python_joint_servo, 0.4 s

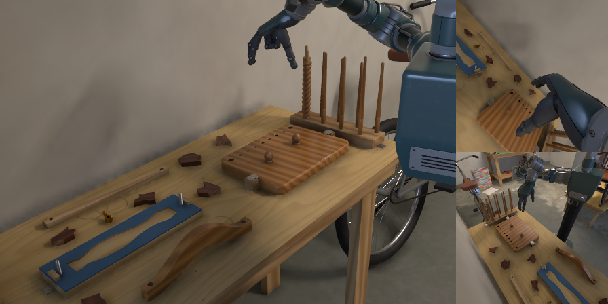R joints 87 60 -56 122 73 -98 55, 486 -191 1151, 0 0 -100, 100 0 0, 96, tips 15 -12 123, 24 105 124, 6 106 125, -10 40 66, -21 39 59. Torso joints 696. Base. Camera -30 991 1558, 43 -78 -46, -88 -47 -5
arm.servo_j([1.515, 1.050, -0.979, 2.128, 1.269, -1.710, 0.956])
arm.gripper.move(0.096)
arm.move_thumb(0.015, -0.012, 0.123)
arm.move_index(0.024, 0.105, 0.124)
arm.move_middle(0.006, 0.106, 0.125)
arm.move_ring(-0.010, 0.040, 0.066)
arm.move_little(-0.021, 0.039, 0.059)
torso.move(0.696)
base.move(0.000, 0.000, 0.000)

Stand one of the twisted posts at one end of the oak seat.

arm.servo_j([1.516, 1.049, -0.978, 2.131, 1.270, -1.711, 0.959])
arm.move_middle(0.005, 0.106, 0.125)
base.move(0.026, -0.008, -0.201)
